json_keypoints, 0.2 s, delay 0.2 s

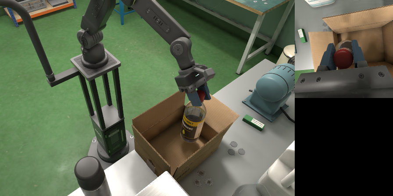R 587 88 1066, 63 1 -78, 1 -100 0, 34. Camera 867 -368 1621, -52 43 -74, 63 78 0
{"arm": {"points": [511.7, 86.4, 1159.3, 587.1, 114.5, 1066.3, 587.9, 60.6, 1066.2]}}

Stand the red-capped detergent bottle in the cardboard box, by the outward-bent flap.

{"arm": {"points": [510.8, 86.6, 1125.2, 586.0, 109.7, 1032.0, 586.6, 65.7, 1031.9]}}
